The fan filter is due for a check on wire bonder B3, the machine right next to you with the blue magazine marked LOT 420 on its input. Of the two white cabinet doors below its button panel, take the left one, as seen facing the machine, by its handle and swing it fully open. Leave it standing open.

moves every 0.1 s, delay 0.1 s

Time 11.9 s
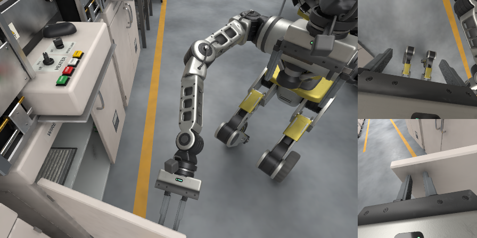C548 R494639288475544414404500528026e516592403 L562572339500600500429500570110e628542325

R508484529500500500540
R510481535500500500540
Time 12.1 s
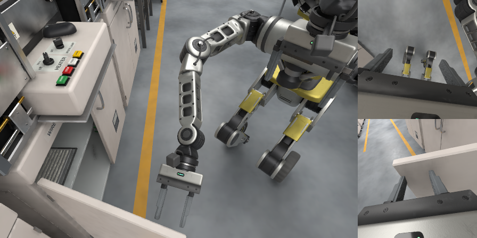C548 R496637292475544414404500528065e512591408 L562572339500600500429500570110e628542324

R511480536500500500532
R509484531
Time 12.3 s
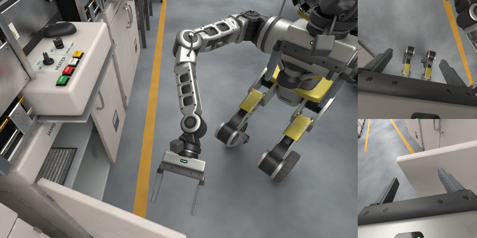C548 R498633300475544414404500528105e506588416 L562572339500600500429500570110e628542324

R506489522
R504495511
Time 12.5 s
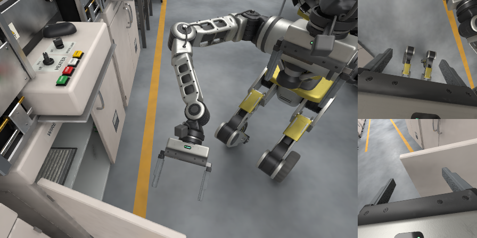C548 R500629307474544414404500528109e502586423 L562572339500600500429500570110e628542324

hold
R500500500
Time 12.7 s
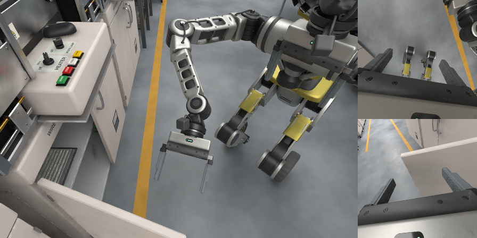C548 R501628310475544414404500528109e500585425 L562572339500600500429500570110e628542324

hold
hold
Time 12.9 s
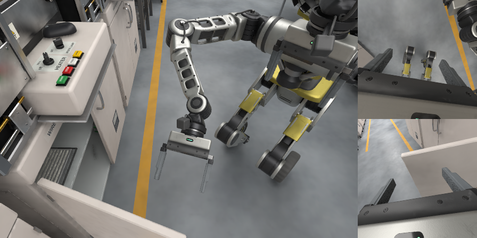C548 R501628310475544414404500528109e500585425 L562572339500600500429500570110e628542325

hold
hold
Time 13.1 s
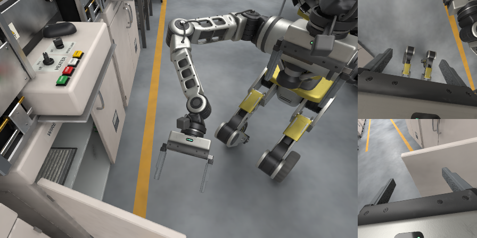C548 R501628310475544414404500528109e500585425 L562572339500600500429500570110e628542325

hold
hold
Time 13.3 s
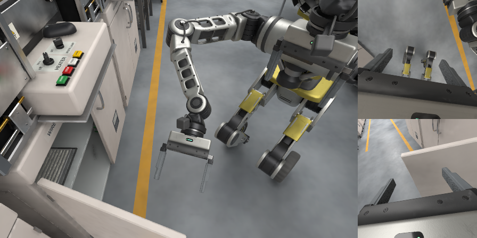C548 R501628310475544414404500528109e500585425 L562572339500600500429500570110e628542325

hold
hold
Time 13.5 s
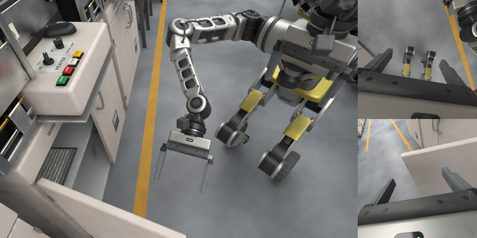C548 R501628310475544414404500528109e501585425 L562572339500600500429500570110e628542325

done
